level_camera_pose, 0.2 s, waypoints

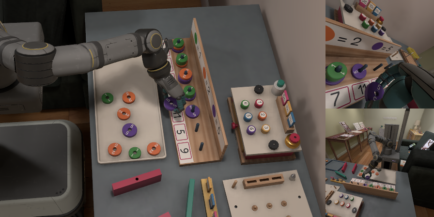R 97 1151 706, 0 100 0, 67 1 -74, 37, tips 13 14 105, 18 63 105, 3 64 105. Base. Camera 1226, 5 86 51, 100 -6 0
R524788426500600500567501426037t500500500i500500500m500500500 B500500500

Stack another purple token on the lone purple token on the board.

R540787426500600500567500426023t501511499i499493499m500497499 B501501500
